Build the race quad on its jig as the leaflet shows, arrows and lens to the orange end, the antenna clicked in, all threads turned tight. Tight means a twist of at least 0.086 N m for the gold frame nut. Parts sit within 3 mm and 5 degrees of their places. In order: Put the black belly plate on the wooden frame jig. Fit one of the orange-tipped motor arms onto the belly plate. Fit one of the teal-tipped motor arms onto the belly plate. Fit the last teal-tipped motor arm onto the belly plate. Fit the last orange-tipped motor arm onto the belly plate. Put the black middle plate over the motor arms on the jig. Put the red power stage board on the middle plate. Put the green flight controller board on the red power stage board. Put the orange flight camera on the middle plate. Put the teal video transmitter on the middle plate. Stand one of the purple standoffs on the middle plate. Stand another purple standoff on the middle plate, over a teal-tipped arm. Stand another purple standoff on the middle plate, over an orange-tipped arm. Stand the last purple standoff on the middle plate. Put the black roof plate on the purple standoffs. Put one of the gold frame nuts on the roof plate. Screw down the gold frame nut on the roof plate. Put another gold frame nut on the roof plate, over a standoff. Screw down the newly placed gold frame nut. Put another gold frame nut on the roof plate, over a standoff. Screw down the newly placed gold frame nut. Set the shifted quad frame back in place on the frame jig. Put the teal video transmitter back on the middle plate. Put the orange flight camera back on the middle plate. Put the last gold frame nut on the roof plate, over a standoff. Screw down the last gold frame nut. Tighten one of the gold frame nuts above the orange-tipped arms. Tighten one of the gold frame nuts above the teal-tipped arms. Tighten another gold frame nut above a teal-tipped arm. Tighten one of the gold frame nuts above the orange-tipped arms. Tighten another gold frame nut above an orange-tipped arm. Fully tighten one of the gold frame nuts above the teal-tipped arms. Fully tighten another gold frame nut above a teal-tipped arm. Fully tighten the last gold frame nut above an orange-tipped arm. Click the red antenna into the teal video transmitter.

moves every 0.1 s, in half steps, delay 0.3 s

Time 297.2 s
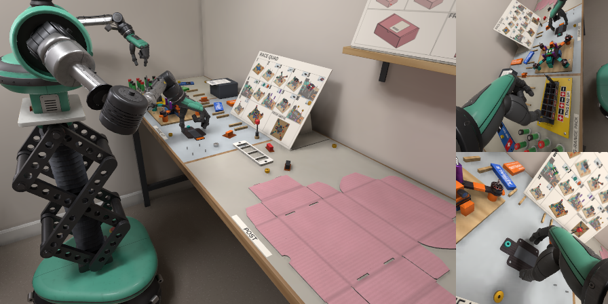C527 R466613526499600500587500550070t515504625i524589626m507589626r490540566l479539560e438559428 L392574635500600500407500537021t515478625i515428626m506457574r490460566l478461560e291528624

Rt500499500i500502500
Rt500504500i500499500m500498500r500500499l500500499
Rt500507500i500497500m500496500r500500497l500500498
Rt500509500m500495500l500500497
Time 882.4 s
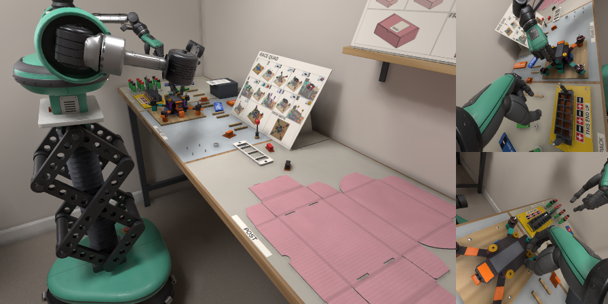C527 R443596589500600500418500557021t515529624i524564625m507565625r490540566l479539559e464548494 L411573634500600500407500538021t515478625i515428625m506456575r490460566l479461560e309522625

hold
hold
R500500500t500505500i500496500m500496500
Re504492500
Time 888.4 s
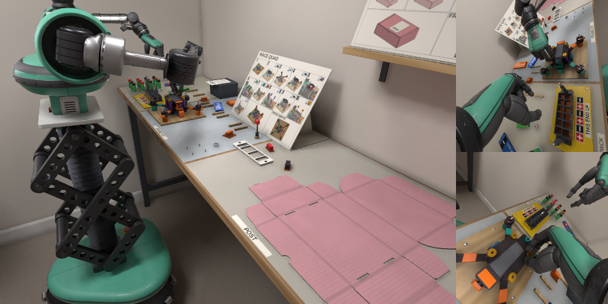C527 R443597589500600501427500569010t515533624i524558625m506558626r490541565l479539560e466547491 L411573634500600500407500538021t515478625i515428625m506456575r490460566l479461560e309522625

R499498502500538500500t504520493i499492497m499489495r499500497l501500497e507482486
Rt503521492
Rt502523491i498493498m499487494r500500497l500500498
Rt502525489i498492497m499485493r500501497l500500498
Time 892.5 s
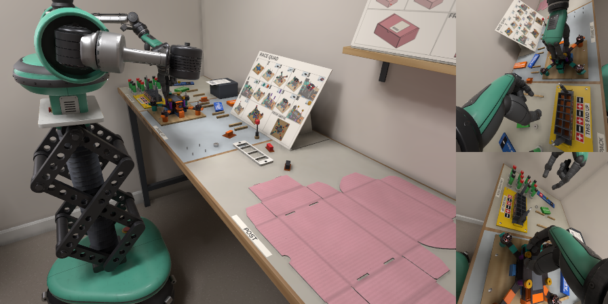C527 R430596582500600500490500600020t515529624i524564625m507564625r490540566l479539559e470541481 L411573634500600500407500538021t515478625i515428625m506456575r490460566l479461560e309522625

R500502500t500505500i500495500m500495500
R499504502
Rt500505500i500495500m500494500
R500500500t500503499i500499499m500498499
Rt501515495i499493498m499492497r500501498l500500498
R500500500500504500500t502524490i498488496m499488494r500500497l501500497
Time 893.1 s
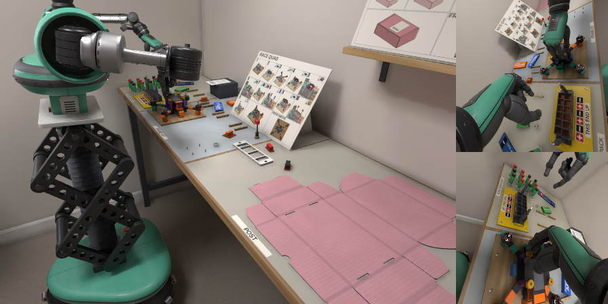C527 R430597582500600500490500600013t515533625i524561625m507561626r490540566l479539559e470542481 L411573634500600500407500538021t515478625i515428625m506456575r490460566l479461560e309522625

R500500500500526500500t502520492i498490497m499489495r500500497
R500500500500550500500t502522491i498490496m500489495r500500497l501501497
R499498502500564500500r500500497
R499498502500562500500t502520492i498491496r500500497l500500498
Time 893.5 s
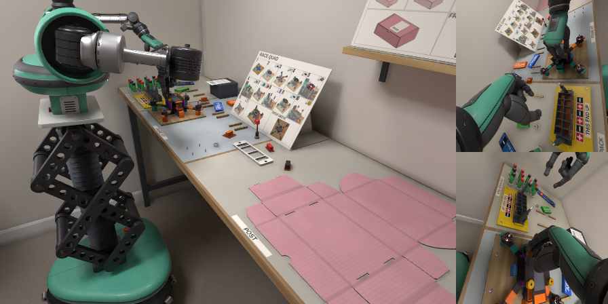C527 R430597582500600500491500600006t516536624i524557625m506558625r490540564l479539558e470542481 L411573634500600500407500538021t515478625i515428625m506456575r490460566l479461560e309522625

R499498502501538498500t503520492i498492497r500500497l500500498
R499500502501514498500t504516494i498494498l500500498
Rt505512496i499496499m499492497r500501498l500501498
Rt505509497i499498499m499494497r500501498
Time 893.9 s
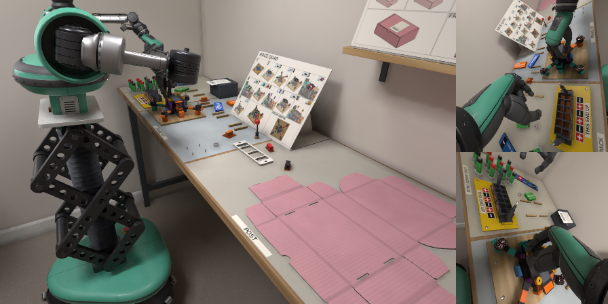C527 R430597582499600500532500595001t513539623i524553624m507556625r490540560l479540555e468546485 L411573634500600500407500538021t515478625i515428625m506456575r490460566l479461560e309522625

Rt504506498i499499499m499496498
Rt501503499i500499499m500498499r500500501
Rt500501500i500499500m501500500r500499501l500499501
Rt499499499i500501500m501502500
Rt499499499i500502500m500503500
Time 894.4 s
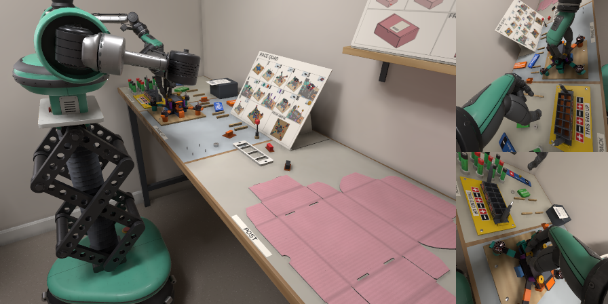C527 R430597582500600501538499593003t513538623i523555624m506556625r490541557l479541552e468546486 L411573634500600500407500538021t515478625i515428625m506456575r490460566l479461560e309522625

Rt500498500i500503500m500503500
Rt501495500i500506500m500506500r500500502l500500501
Rt502496501i500506501r500500504l501500504
Rt502496501i500505501r499500505l501500505
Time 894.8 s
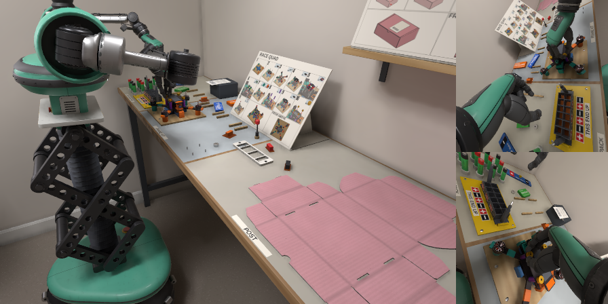C527 R430597582500600501537499593007t512535623i524556624m507559625r491540558l479540553e468546487 L411573634500600500407500538021t515478625i515428625m506456575r490460566l479461560e309522625

Ri500503501r499500505
Rm499501501l500500503
R500498500
R501496498t501500500i500501500r500500501
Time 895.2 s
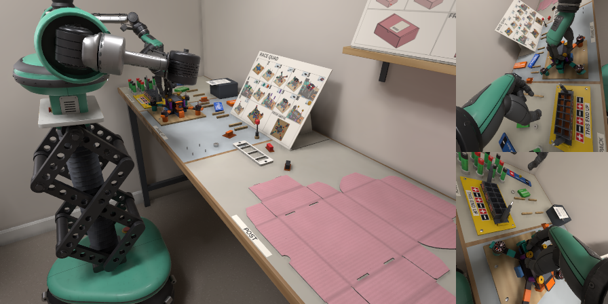C527 R430597582500600501537499593018t514530624i524563625m507563624r490540563l479539557e468546487 L411573634500600500407500538021t515478625i515428625m506456575r490460566l479461560e309522625

hold
R500498500
hold
hold
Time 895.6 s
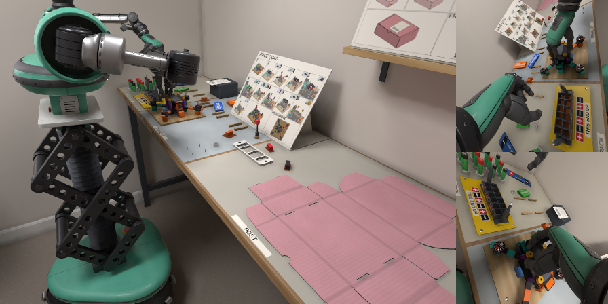C527 R430596582500600501538499593019t515529624i524564625m506564625r490540566l478539559e468546487 L411573634500600500407500538021t515478625i515428625m506456575r490460566l479461560e309522625

R500498500498480499500t500499500m500501500e507486490
R501498498498456499500
R501500498500430500500
R501500498499414502500
R503496499499408502500e510466485
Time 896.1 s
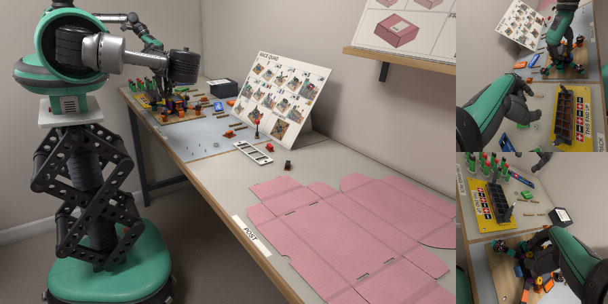C527 R430596582501600500528500596020t515529624i524564625m506565625r490540566l478539560e468545486 L410574634500600500407500538021t515478625i515428625m506456575r490460566l479461560e309522625

R502496501502412501500
R502496501502424501500
R500498500502440501500
R500500500502462501500
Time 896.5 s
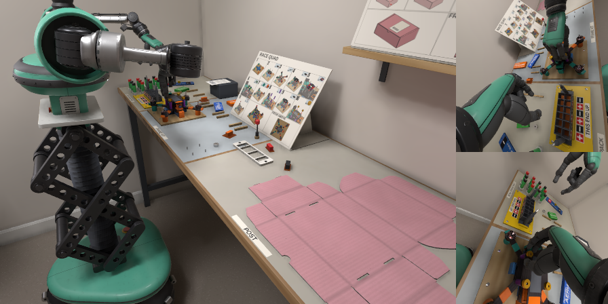C527 R430596581501600499467501594021t515529624i524564625m506565625r490540566l478539560e471540481 L411573634500600500407500538021t515478625i515428625m506456575r490460566l479461560e309522625

R500504500500484500500
Re500496504
hold
hold
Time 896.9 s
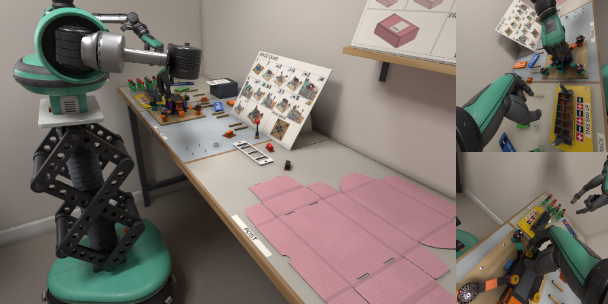C527 R430596582500600501435500576021t515529624i524564625m506565625r490540566l478539560e470542484 L411573634500600500407500538021t515478625i515428625m506456575r490460566l479461560e309522625

Rt500501500m500499500
Rt500505500i500496500m500495500
hold
Rt500504500i500496500m500495500
Rt500504500i500496500m500496500
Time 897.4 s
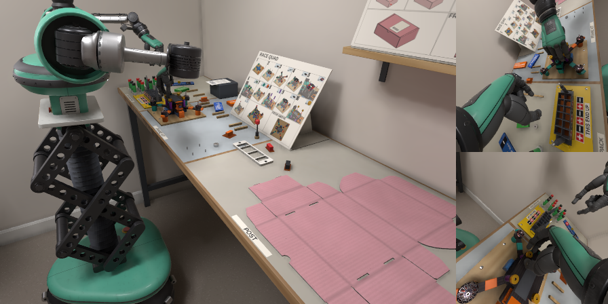C527 R430597582500600500435500576020t515529624i524564625m506564625r490540566l478539560e470541484 L411573634500600500407500538021t515478625i515428625m506456575r490460566l479461560e309522625

Rt501509497i499496499m500496498r500501499l500500499
Rt502518493i498492497m500492496r500500497l501500497
R498500499t501515495i499495498m500494497
R498500499t501516494i499493497m500492496r500500497l501501497
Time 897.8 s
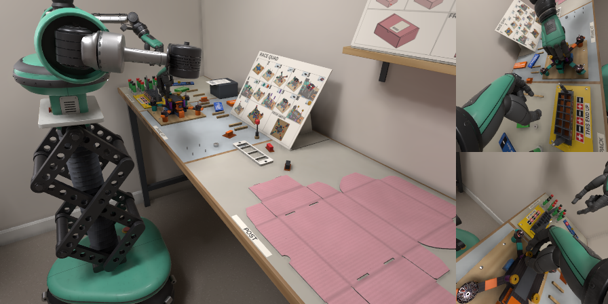C527 R430597582500600500435500576010t515534624i524559625m506559626r490540566l478539560e470541484 L411573634500600500407500538021t515478625i515428625m506456575r490460566l479461560e309522625

Rt502520492i499491496m499490495r500500497
Rr500500497l500500498
Rt502521492i498491497m499489496r500500497l500500498
Rm500490496l500500498
Rr500501497l500501498
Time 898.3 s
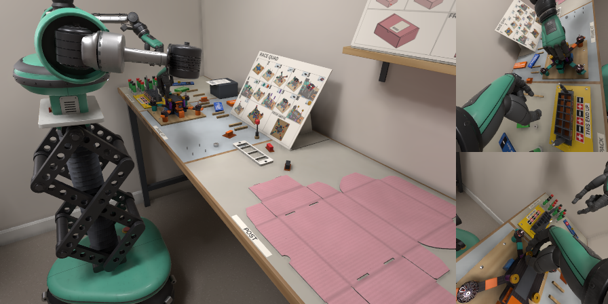C527 R430597581500600500435500576006t515537623i524557624m506558624r490540562l479540556e470541484 L411573634500600500407500538021t515478625i515428625m506456575r490460566l479461560e309522625

hold
Rt501517493i498492497m500492496l500501498
R499500502500518500500t501519493r500501499
R499500502500546500500l500501499
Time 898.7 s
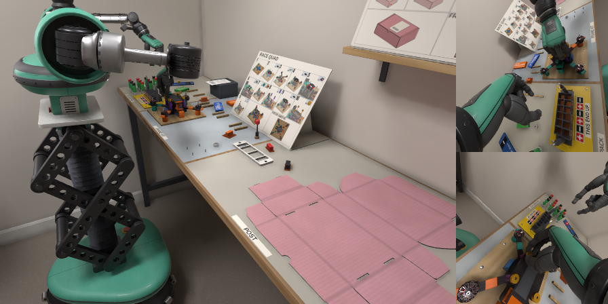C527 R430597581500600500435500576005t515537624i524557625m505557625r490540558l479540553e470541484 L411573634500600500407500538021t515478625i515428625m506456575r490460566l479461560e309522625

R500500500500562500500t501518493r500501499
R499500502500566500500t503520492r499502499
R499498502502548501500t504515494i499495498m500492496
Rt506515494m500491496
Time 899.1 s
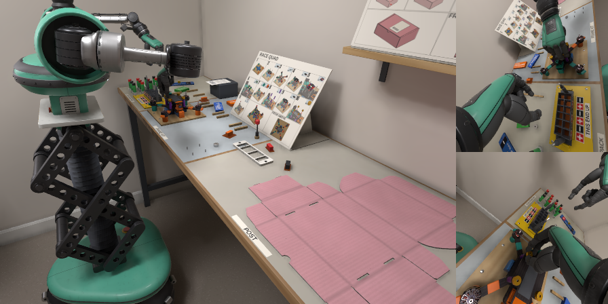C527 R430597581500600500447500585006t514536624i523557624m506557625r490541557l478542551e470540483 L411573634500600500407500538021t515478625i515428625m506456575r490460566l479461560e309522625

Rt508519493i499495498m500489495
Rt509523491i499493497m500487494
Rt508525489i498491496m499486493
Rt504511496i499496498m499494497
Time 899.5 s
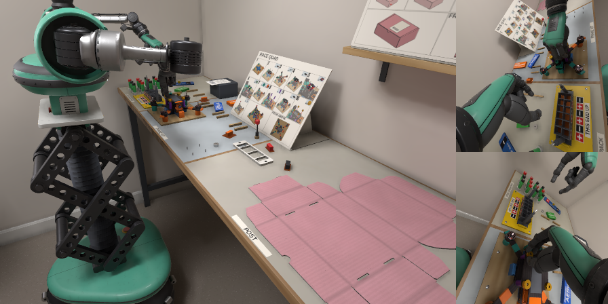C527 R430597582500600501477499597006t511536623i523555624m506559625r490543556l478542551e471538481 L411573634500600500407500538021t515478625i515428625m506456575r490460566l479461560e309522625

Rt500499500i500501500m499500500
Rt500498500i500502500m500501500
Rt500498500i500502500m500502500
Rt501499500i499502500m500502500
Rt501498500i500503500m500503500
Rt500498500i500503500
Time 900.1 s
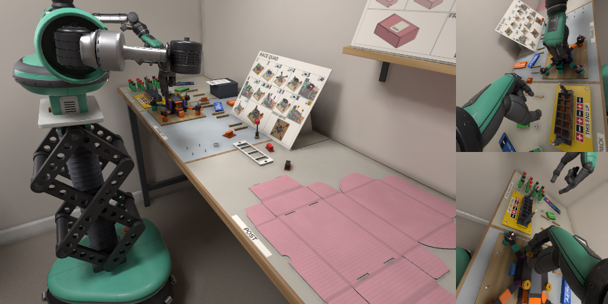C527 R430597582500600501477499597009t510534623i524557624m506560625r490543556l478542551e471538481 L411573634500600500407500538021t515478625i515428625m506456575r490460566l479461560e309522625

Rm500502500
Rt502498500i500502501r500499504l501498502
R500498500t503498501i500502501l500499503
Rt503498501i500502501r500498507l501498505
Rt502499501l500499504
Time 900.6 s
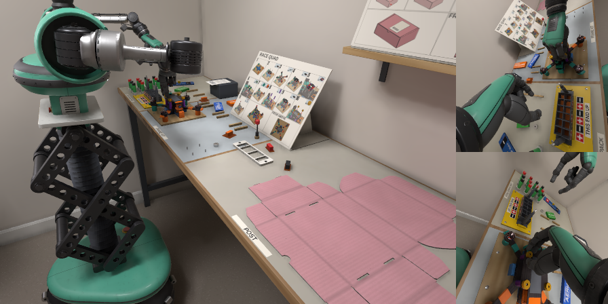C527 R430597582500600501477499597015t511532623i524561624m506563625r490543556l478542551e471538481 L411573634500600500407500538021t515478625i515428625m506456575r490460566l479461560e309522625

Ri500501500r500501503l500500502
Rt501500500i500501500r500500502l500500502
Rt501499500i500502500m500501500r500500502
R498490499
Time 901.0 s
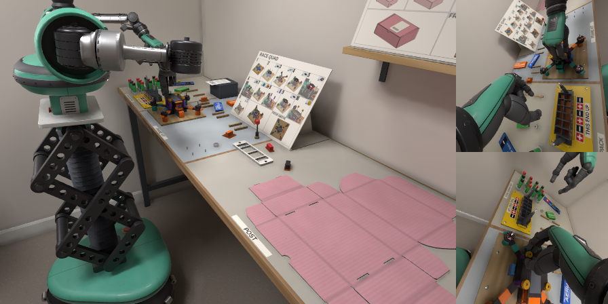C527 R430596582500600501477499597019t514529624i524563625m506564625r490541563l478540556e471538481 L411573634500600500407500538021t515478625i515428625m506456575r490460566l479461560e309522625

R499480497r500499501l501500501
R505474491498490499500r500499501l501500501
R510476481498474499500
R518482466500456500500
R526492455500438500500
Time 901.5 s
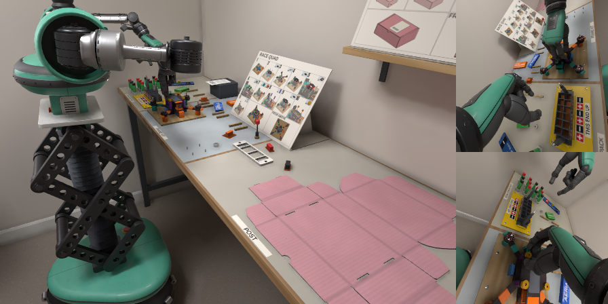C527 R430594582500600501478499597021t515529624i524565625m506565625r490541565l478540558e471537481 L411573634500600500407500538021t515478625i515428625m506456575r490460566l479461560e309522625

R527498453500436500500
R522500458499442502500e500514482
R516504470499458502500e500510491
R509510482499474502500e499510497
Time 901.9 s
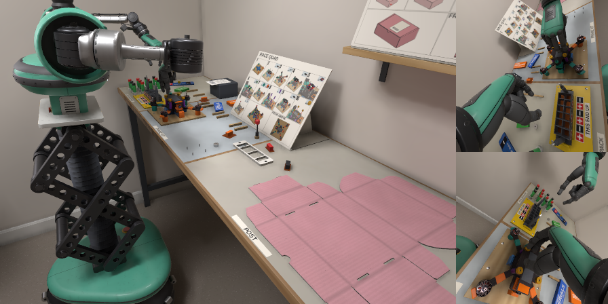C527 R433591575501600500449500586021t515529624i524565625m506565625r490540566l479540559e472536475 L411573634500600500407500538021t515478625i515428625m506456575r490460566l479461560e309522625

R505510491500488500500
hold
hold
R497516501498500499500t500501500m500499500
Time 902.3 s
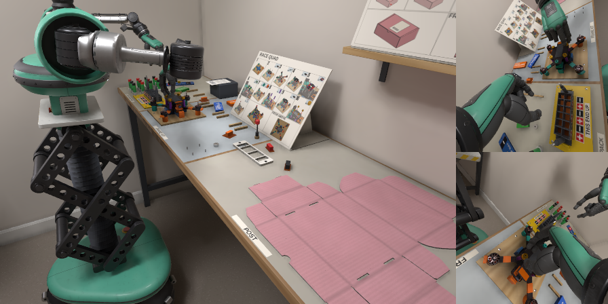C527 R437592568500600501425499566021t515529624i524565625m506565625r490540566l479540559e472539472 L411574634500600500407500538021t515478625i515428625m506456575r490460566l479461560e309522625

R497528501i500499500
R497522501
hold
hold
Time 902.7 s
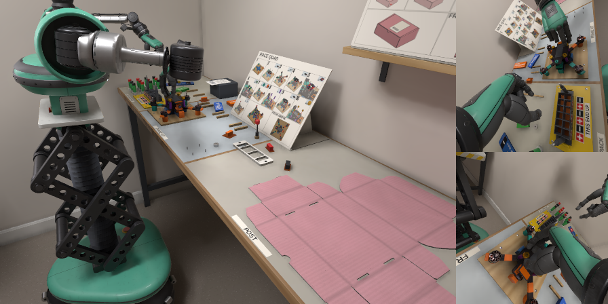C527 R437593568500600500424500564021t515529624i524565625m506565625r490540566l479540559e472540473 L411573634500600500407500538021t515478625i515428625m506456575r490460566l479461560e309522625

hold
R500502500t500505500i500496500m500495500
hold
R499502502t500505500i500496500m500495500
Rt500500499i500499500m500499500
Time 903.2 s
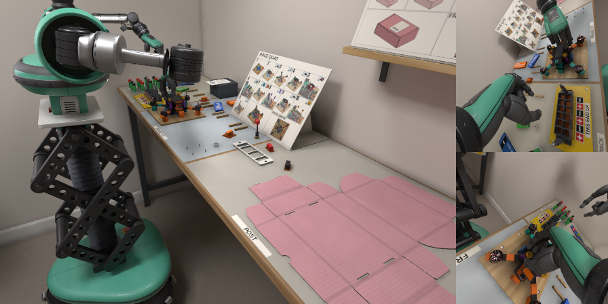C527 R437596568500600500424500564019t515530624i524564625m506564625r490540566l479540559e472541473 L411573634500600500407500538021t515478625i515428625m506456575r490460566l479461560e309522625

Rt501508497i499497499m500496498r500500499
R500500500500504500500t501517494i499493497m500493496r500500497l500500497
R500500500500528500500t501515495i499494498m500494497
R498498499500552500500t501515495m500494497r500500497
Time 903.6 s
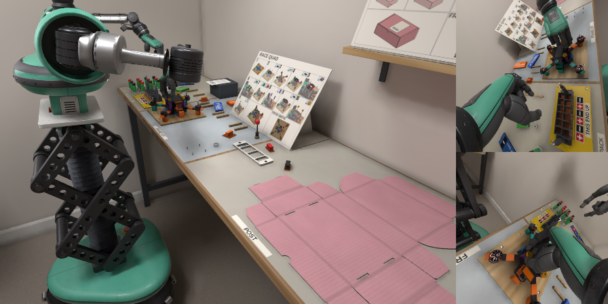C527 R437597568500600500424500564011t515533624i524560625m506560626r490540566l479540559e472541473 L411573634500600500407500538021t515478625i515428625m506456575r490460566l479461560e309522625

R498498499500564500500t502518493i499494498m500493497r500500497l501501498
R497498501500560500500t503521492i498492497m499491496l501501498e504474480
R497498501502538501500t505524490i498491496m499488495r500500497l501501498
R499498502t506522491i498492497m499489495l500500498
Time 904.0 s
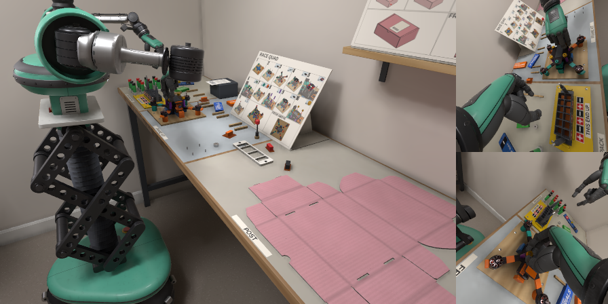C527 R437597568500600500442500582007t514536623i523558624m506558624r490540562l478540556e472540470 L411573634500600500407500538021t515478625i515428625m506456575r490460566l479461560e309522625

R501498503500504500500t508525489i498492497m500487494r500501497l500500498
Rt509528487i498490496m500485493l500500498
Rt509530485i498489495m499485492r500501498l500501498
Rt507523490i498492496m499488494
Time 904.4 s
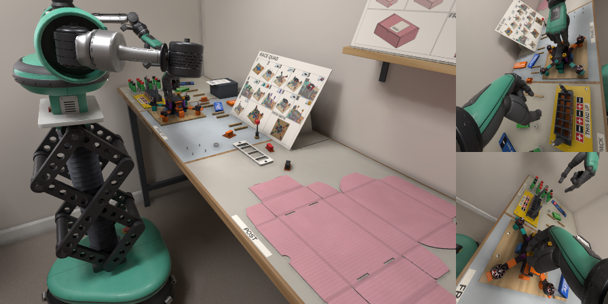C527 R437597568500600500462500593006t512537623i523556624m505559625r490540559l479541553e473537467 L411573634500600500407500538021t515478625i515428625m506456575r490460566l479461560e309522625

Rt502508497i499497499m500496498r500500501l500500501
Rt500499500i500501500m501501500
Rt500499500i500502500m500501500
Rt501499500i500502500m500502500
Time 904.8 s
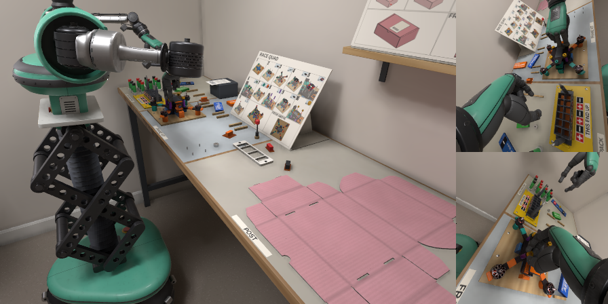C527 R437597568500600500463500593005t512537623i523556624m505559625r490541557l478541551e473537467 L411573634500600500407500538021t515478625i515428625m506456575r490460566l479461560e309522625

Rt501499500i500502500m500503500
Rt500498500i500503500m500503500
hold
Ri500501500
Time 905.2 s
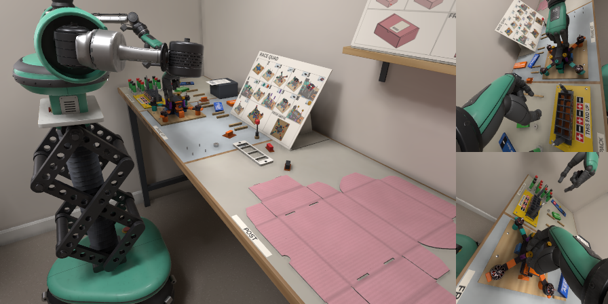C527 R437597569500600500463500593011t511533623i523559624m506561625r490541558l478541553e473536467 L411573634500600500407500538021t515478625i515428625m506456575r490460566l479461560e309522625

Rt502498500i500501501m500501500r500500502l501499502
R498498499i500502501l501499504
Rt503498501i500502501r500501504l500500503
R500498500r500500504l500500503
Rr500501503
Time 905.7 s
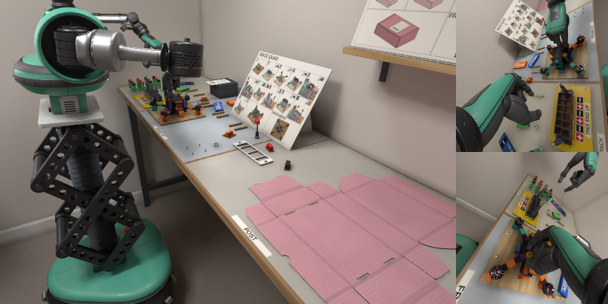C527 R437597569500600500463500593016t512532623i523562624m506563625r490541559l478541553e473536467 L411573634500600500407500538021t515478625i515428625m506456575r490460566l479461560e309522625

Ri500501500r500500502l500500502
R501498498500498500500t501499500m500501500r500500502
R501498498500486500500i500501500l500499501
R500498500500472500500r500499501
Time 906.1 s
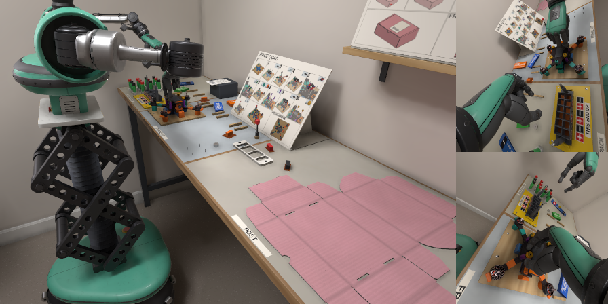C527 R437596569500600500463500593019t514530624i523563625m506564625r490541564l478540557e473536467 L411573634500600500407500538021t515478625i515428625m506456575r490460566l479461560e309522625

R500500500500456500500r500499501
R500500500500446500500l501500501
R498500499500452500500
R500500500500464500500
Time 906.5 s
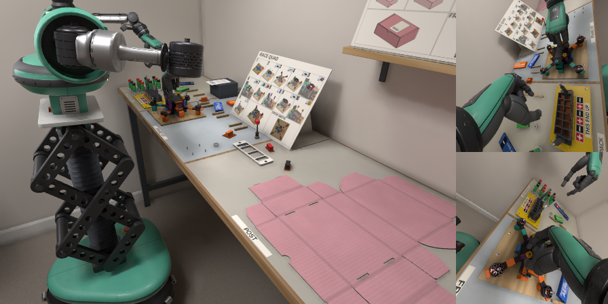C527 R437596568500600500453500589021t515529624i524564625m506565625r490541565l478539559e473537468 L411573634500600500407500538021t515478625i515428625m506456575r490460566l479461560e309522625

R500502500500480500500
R500502500
hold
hold
